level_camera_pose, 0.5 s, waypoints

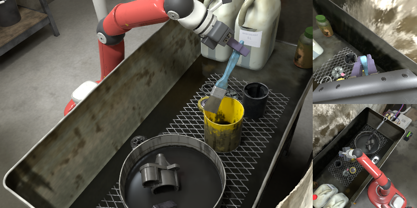R 178 538 709, 75 65 -14, 18 -40 -90, 14. Camera 852, -9 71 70, 99 12 0
R544634427575565486518460410014

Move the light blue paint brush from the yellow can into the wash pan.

R523650420563577510566453441000
